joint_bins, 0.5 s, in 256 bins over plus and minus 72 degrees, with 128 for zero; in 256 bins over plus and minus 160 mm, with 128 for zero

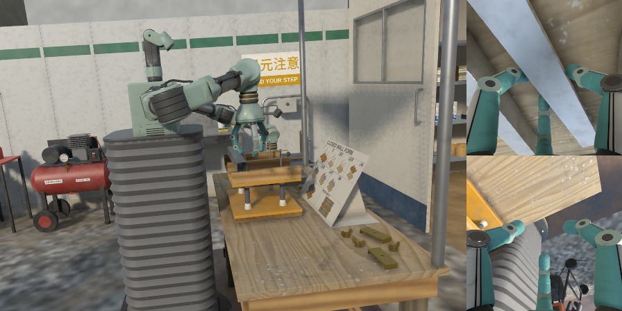R joints 100 82 -84 121 -127 128 -40, 351 -423 313, 0 0 -100, -82 -57 0, 60, tips 0 -38 146, 32 19 147, -33 19 146. L joints 68 38 -96 46 -110 75 -89, 581 407 -5, 0 0 -100, 23 -97 0, 48, tips 0 40 146, 23 -14 147, -25 -15 147. Torso joints 431. Base. Camera 195 -1529 537, 8 97 -21, 99 -10 -7

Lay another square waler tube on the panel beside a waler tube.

128 128 128 128 128 128 128 106 128 128 128 128 128 128 128 128 128 128 128 128 128 128 128 128 74 128 128 128 131 127 128 134 132 128 128 128 128 128
